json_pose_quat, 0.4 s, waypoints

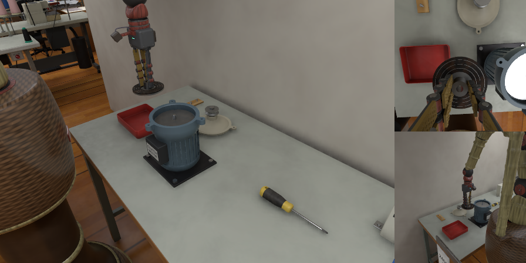R 490 93 246, -1 -1 -100, 21 -98 1, 28. Base. Camera 278 -806 623, 33 76 -55, 90 -43 -5
{"arm": {"position": [0.490, 0.093, 0.246], "rotation": [0.006, 0.994, 0.108, -0.004], "gripper": 0.028}, "base": [0.000, 0.000, 0.000]}

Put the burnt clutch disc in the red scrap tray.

{"arm": {"position": [0.472, 0.196, 0.129], "rotation": [0.001, 0.994, 0.108, -0.003], "gripper": 0.000}}
